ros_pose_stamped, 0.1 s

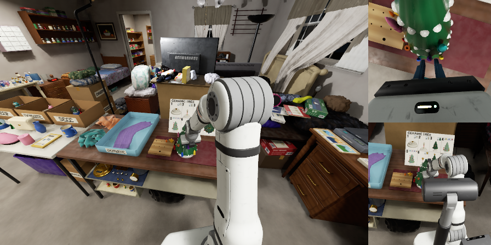R 558 29 145, 33 1 -94, 5 -100 0, 23. Camera 12 138 715, 81 -12 -57, -14 -99 0
pose: {position: {x: 0.5578, y: 0.0288, z: 0.1451}, orientation: {x: -0.985, y: -0.027, z: -0.170, w: 0.003}}
gripper: {position: 0.0226}

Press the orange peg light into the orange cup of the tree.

pose: {position: {x: 0.5391, y: 0.0344, z: 0.1578}, orientation: {x: -0.985, y: 0.022, z: -0.170, w: -0.006}}
